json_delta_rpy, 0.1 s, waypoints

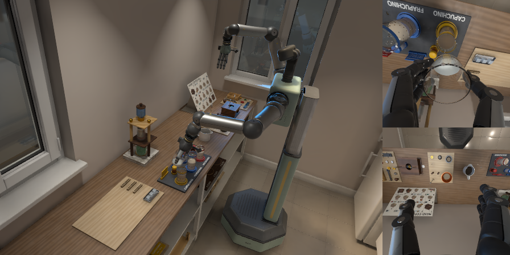R 525 -193 562, 0 0 -100, 0 100 0, 126, tips 0 -75 145, 23 74 147, 0 74 147, -23 74 147. L 533 572 199, 31 0 -95, 0 100 0, 65, tips 0 43 145, 23 -32 146, 0 -40 147, -23 -32 146. Base. Camera 80 1793 1198, 27 -81 -52, -93 -36 9

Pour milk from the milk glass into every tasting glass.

{"right": {"position": {"x": 0.0, "y": 0.3, "z": 0.1}, "rotation": {"roll": 0.1, "pitch": 0.0, "yaw": 0.0}}, "left": {"position": {"x": -37.1, "y": 4.8, "z": 0.4}, "rotation": {"roll": 0.1, "pitch": 12.9, "yaw": 0.0}, "grip": 0.40, "thumb": {"thumb_x": 0.0, "thumb_y": -20.9, "thumb_z": -3.8}, "index": {"index_x": 0.0, "index_y": 11.1, "index_z": -2.3}, "middle": {"middle_x": 0.0, "middle_y": 13.6, "middle_z": -1.9}, "ring": {"ring_x": 0.0, "ring_y": 8.8, "ring_z": -1.7}}, "base": {"forward": 0.3, "left": 0.3, "turn_left": 0.0}}
